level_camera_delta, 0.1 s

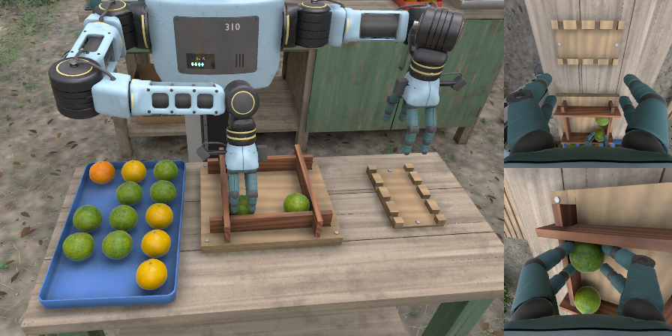R -3 622 623, 3 95 -32, -9 32 94, 36, tips 19 -26 131, 19 26 131, -19 26 131, -19 -26 131. L 339 492 711, 0 100 0, 10 0 -99, 100, tips 19 58 131, 19 -58 131, -19 -58 131, -19 58 131. Base. Camera 692, 2 65 76, 100 -3 0

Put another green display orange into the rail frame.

R500497501500500500501t500498500i500501500m500501500r500498500 L500500500500500500499t500499500i500500500m500500500r500500500 B500500500
